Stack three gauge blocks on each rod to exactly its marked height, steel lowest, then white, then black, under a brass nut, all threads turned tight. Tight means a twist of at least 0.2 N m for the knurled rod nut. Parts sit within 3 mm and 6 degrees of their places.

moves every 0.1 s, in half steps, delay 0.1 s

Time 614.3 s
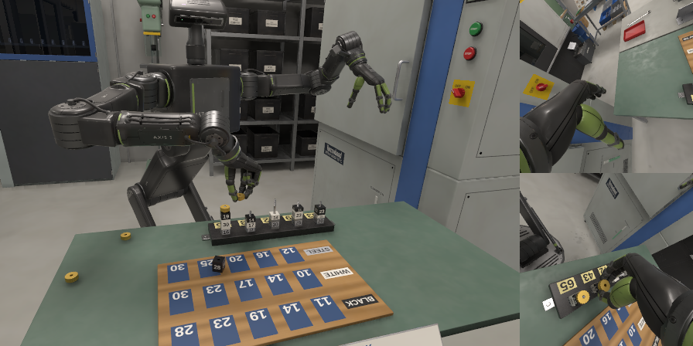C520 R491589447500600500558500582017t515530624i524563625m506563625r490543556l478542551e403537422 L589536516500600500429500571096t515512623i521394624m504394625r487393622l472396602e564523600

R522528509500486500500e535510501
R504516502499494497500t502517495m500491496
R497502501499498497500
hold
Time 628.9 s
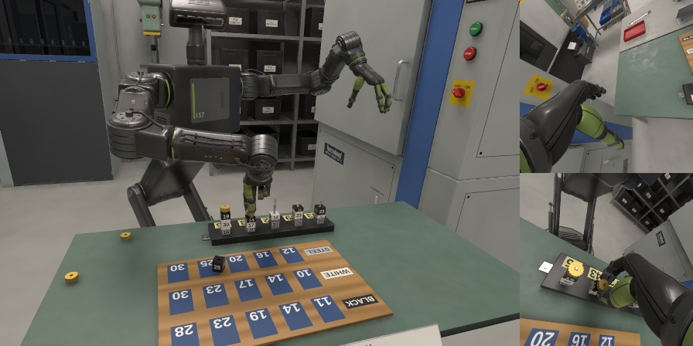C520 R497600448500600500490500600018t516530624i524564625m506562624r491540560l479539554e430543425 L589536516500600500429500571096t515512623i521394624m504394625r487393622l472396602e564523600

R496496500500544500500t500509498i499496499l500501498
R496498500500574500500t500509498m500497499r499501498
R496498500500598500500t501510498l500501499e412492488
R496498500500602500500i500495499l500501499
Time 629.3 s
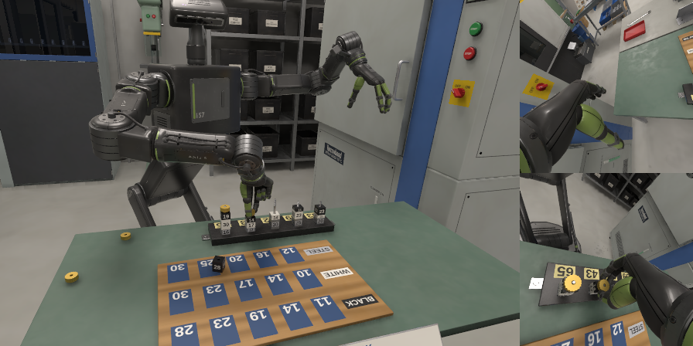C520 R497600448499600500532500595019t514530624i523564625m506563625r490541558l479540552e421543423 L589536516500600500429500571096t515512623i521394624m504394625r487393622l472396602e564523600

R496498500500596500500t503511497m500495498r500501499
R496498500499590497500t503511497l500501499
R497500501499582497500i499494498r500501499
R497500501500576500500t503510497r500501499
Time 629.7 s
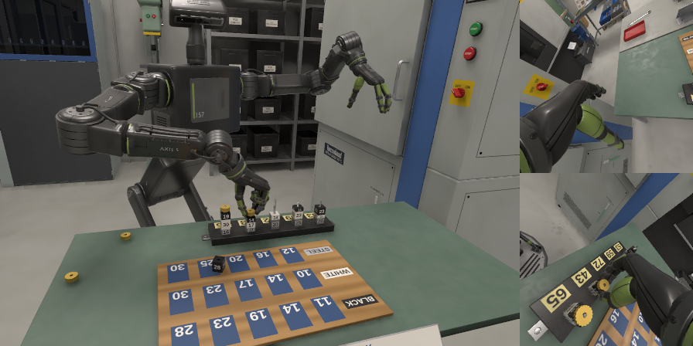C520 R496600448500600500586500552018t514531624i524564625m506564625r490542557l478541551e405540422 L589536516500600500429500571096t515512623i521394624m504394625r487393622l472396602e564523600

R497498501500574500500t503509497i499495498r500502499
R497498501498574499500
R498498499498574499500t503510497
R500498500500582500500t503512497i498494499m500494498
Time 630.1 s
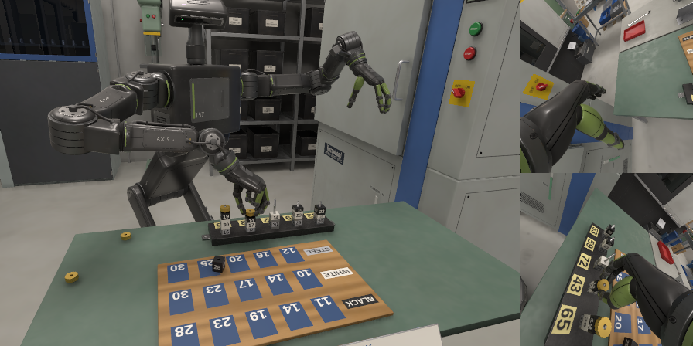C520 R496600449500600500600500499018t515530624i524564625m506564625r490543556l478542551e401540422 L589536516500600500429500571096t515512623i521394624m504394625r487393622l472396602e564523600

R500498500500592500500t503514496i498492498m500493497
R500498500499602497500t502515496
R500498500498608499500m500493497
R500496500498602499500t501509498i499495499m500496499
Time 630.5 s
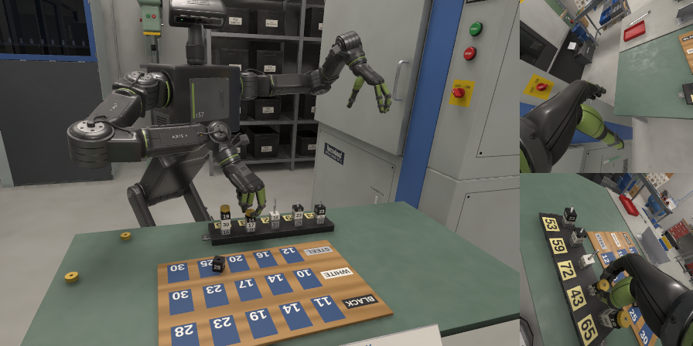C520 R496600449500600501576500435018t515530624i524564625m506563624r490543556l478542551e409548424 L589536516500600500429500571096t515512623i521394624m504394625r487393622l472396602e564523600

R500496500497582501500t500502500i500499500m500499500e584530519
R500496500499548502500t501499500i500502500m500502500
R498498499499498502500t501497500i500505500m500504500
R498498499499452502500t502494500i500508500m500507500r500499501l500499501
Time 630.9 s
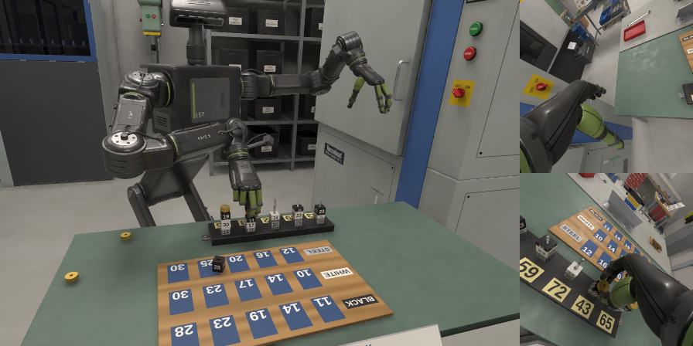C520 R497600449500600500538500407021t514528624i524565625m506564625r490543556l478542551e425555427 L589537516500600500429500571096t515512623i521394624m504394625r487393622l472396602e564523600

R496498498499416502500t501493499m500507500r500499502e423464480
R496500498499396502500t500495500r500498506l501498505
R496500498500388500500t499498500i500501500r500499504l501499504e410450487
R496500498500394500500r500498507e436444491
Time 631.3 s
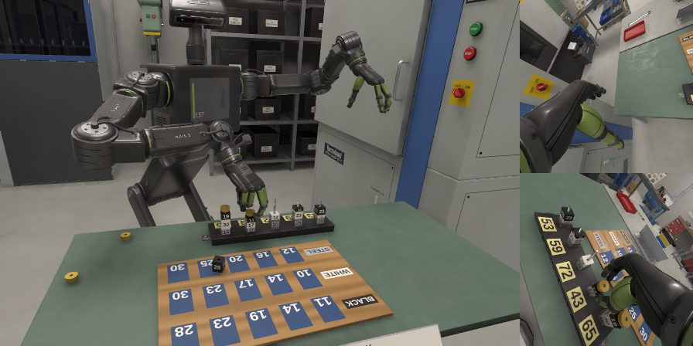C520 R496600449499600500586501449035t515521624i524572625m506572625r490541559l478540554e411549424 L589536516500600500429500571096t515512623i521394624m504394625r487393622l472396602e564523600

R496498498500408500500m500500501l501498503
R498496499500420500500r500499504l501499503
R498498499500424500500
R498498499503428499500r500500501
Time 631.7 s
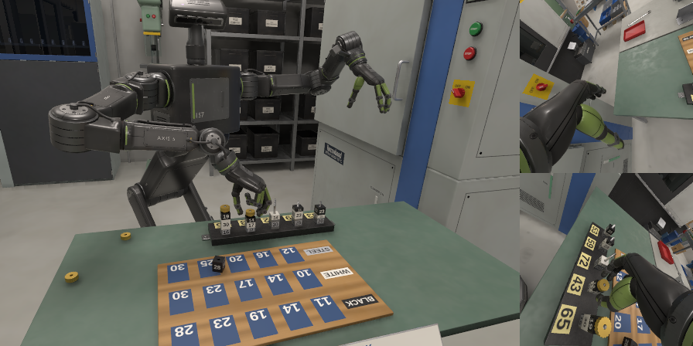C520 R496600448499600499599501513035t515521624i524572625m506572626r490540565l479538558e401539422 L589536516500600500429500571096t515512623i521394624m504394625r487393622l472396602e564523600

R500498500501428498500l500500501
R499496502500424500500t500505500i500495500m500494500l500500502
R499496502500414500500e544526501
R499498502500406500500i500495500m500494500
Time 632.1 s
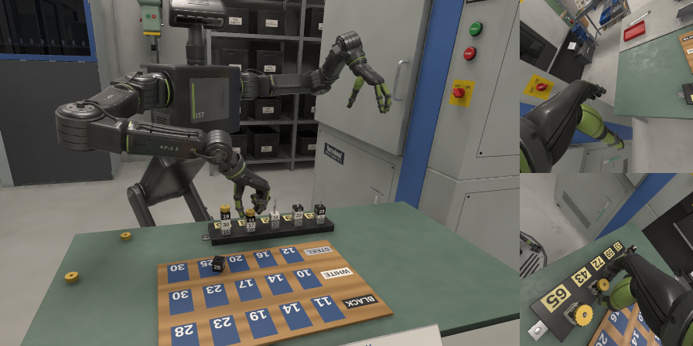C520 R496600448499600499577501563031t515524624i524570625m506569626r490540566l479539559e405538422 L589536516500600500429500571096t515512623i521394624m504394625r487393622l472396602e564523600

R498500504500398500500t500504500i500495500m500495500
R499498502500394500500t500504500i500495500
R497496501500410500500t500504500m500499499
R498496499500436500500t500502499i500498499m500497498l500500499
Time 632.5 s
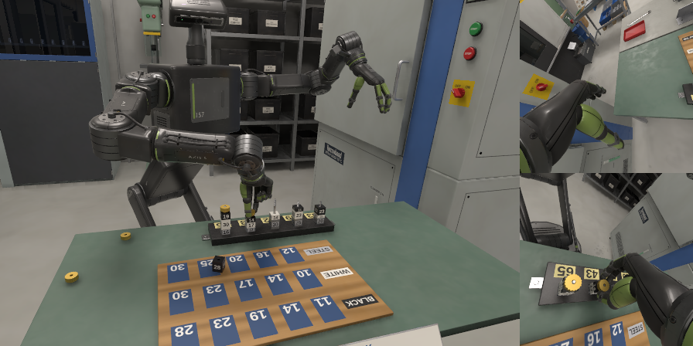C520 R497600448500600500513500599021t515528624i524565626m506564626r490540566l479539560e421543423 L589537516500600500429500571096t515512623i521394624m504394625r487393622l472396602e564523600

R496498498500484500500t501508498i499496499m500495498r500501498l500500498e517494502
R496498500500532500500t501512496i499494497m500493497r500500497l501500497
R496498500498572499500t501513496i499493498
R496500500500598500500t502513496m500493498r500500497l501501497
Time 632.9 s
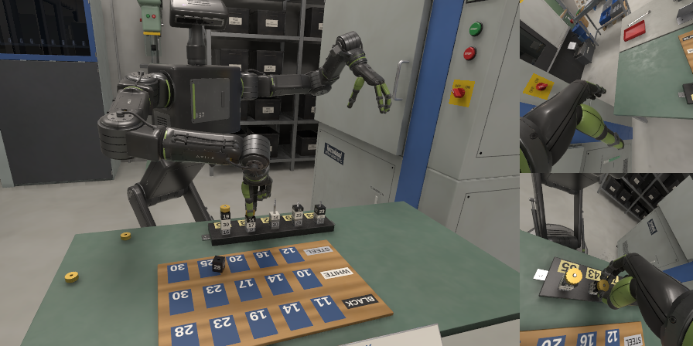C520 R497600448500600500522500598018t515530624i524563625m506563625r491540563l479539557e421543423 L589536516500600500429500571096t515512623i521394624m504394625r487393622l472396602e564523600

R496498500500604500500t502514496i499493498m499492498r500500497e412488493
R496498500500598500500t502514496m499492497l500500497
R497500501501590498500r499500497l500500498
R497500501501580498500t503513496l500500498
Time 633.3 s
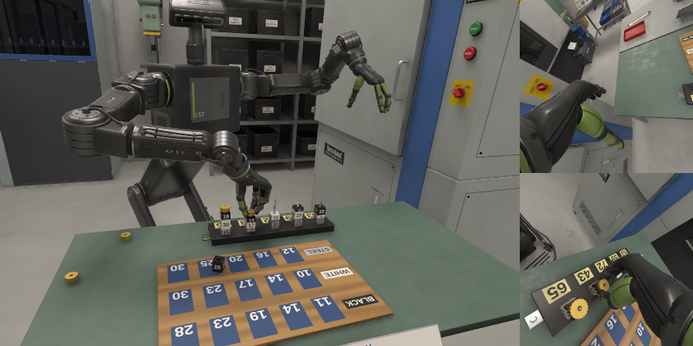C520 R496600448499600500576501565017t514530624i524563625m506563625r491540561l479539555e408541422 L589536516500600500429500571096t515512623i521394624m504394625r487393622l472396602e564523600

R498498499500574500500t503512497m500494498r500501497l500501498e474478498
R497500501498572499500i498494498
R497498501499572497500r500501498l500501498
R497498501501574498500r499501499
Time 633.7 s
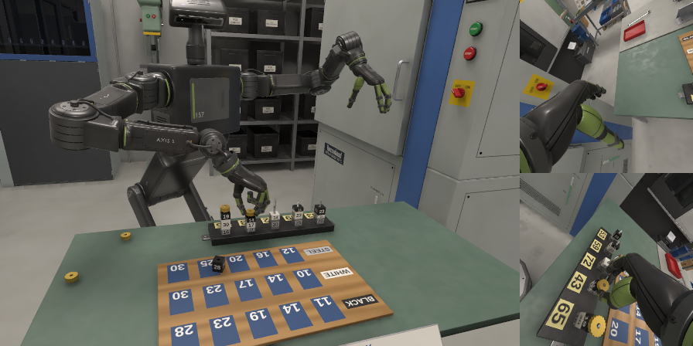C520 R496600448499600499599501515018t515530624i524564625m506563625r491541558l479540552e402538422 L589536516500600500429500571096t515512623i521394624m504394625r487393622l472396602e564523600

R500500500501578498500t501511497l500501499
R500498500501590498500
R500498500501600498500m500495498r500502499e564536505
R502498501501606498500
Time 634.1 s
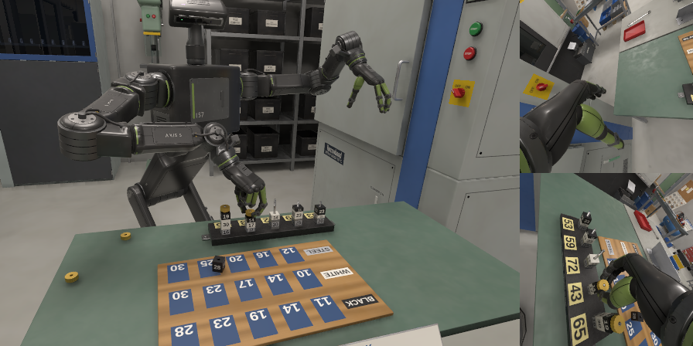C520 R496600449500600501589501455018t515530624i523564625m506562625r490541557l478541551e405544423 L589536516500600500429500571096t515512623i521394624m504394625r487393622l472396602e564523600

R502496501498604499500t500508498i499496499m500497499r500501500
R500496500498586499500t501503500i500499500m500499500r500499500e587530518
R500498500500556500500t501499500i500502500m500501500
R500498500500506500500t502497500i500504500m500503500r500499500
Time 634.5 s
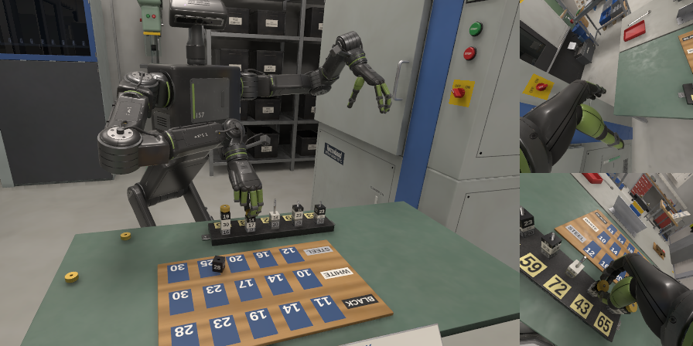C520 R497600449501600500540500409020t514528624i523563625m506563625r490542556l478541551e423551426 L589537516500600500429500571096t515512623i521394624m504394625r487393622l472396602e564523600

R498498499499460502500t502496500i500507500m500507500r500499501
R496498498499422502500t501494500m500509500r500498503l501498503
R496500498499398502500m500506500r500499506l500498505e406460483
R496500500500390500500t500497500i500502500r500500505
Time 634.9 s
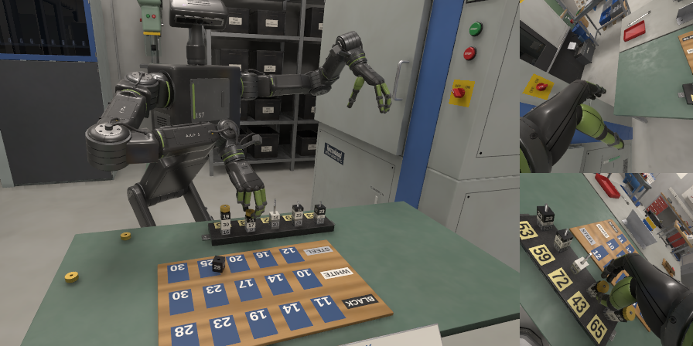C520 R497600449499600500571500429032t516523624i523570625m506571625r490540558l479540553e417549424 L589536516500600500429500571096t515512623i521394624m504394625r487393622l472396602e564523600

R497498501502392501500r500500503e428448492
R497498501502404501500r500500502l501500502
R500496500501420498500r500500502e478460496
R498498499501428498500m501500500r500500502l501500502
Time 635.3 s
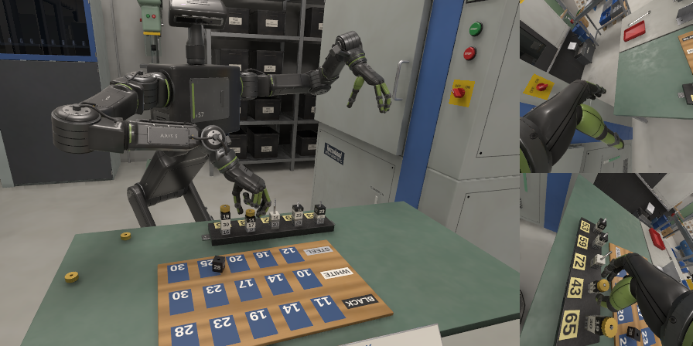C520 R496600449499600499600501496035t515521624i523571625m506572625r490540563l479539557e403539422 L589536516500600500429500571096t515512623i521394624m504394625r487393622l472396602e564523600

R498496499502430501500r500500502l500500502
R498496499502430501500r500500502
R500496500501428498500t500503500i500498500m500497500l500500502
R499498502501420498500t500505500i500491500m500495500l500500501e534542503
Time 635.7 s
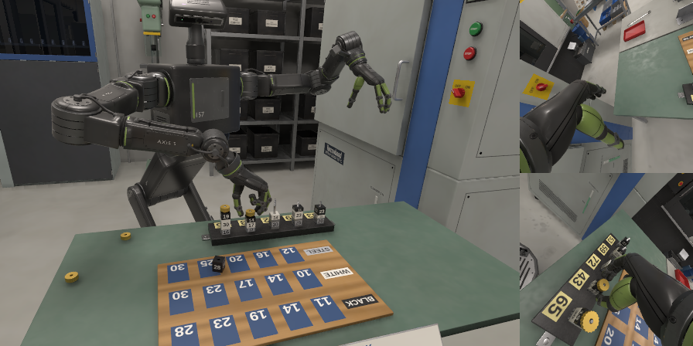C520 R496600448499600500589501546035t515521624i523571625m507572625r490540565l479539559e404535421 L589536516500600500429500571096t515512623i521394624m504394625r487393622l472396602e564523600

R499498502500410500500e550558507
R496498503500400500500t499504500i500496500m500495500
R499496502500394500500t499504500i500502500m500495500
R500498500500402500500
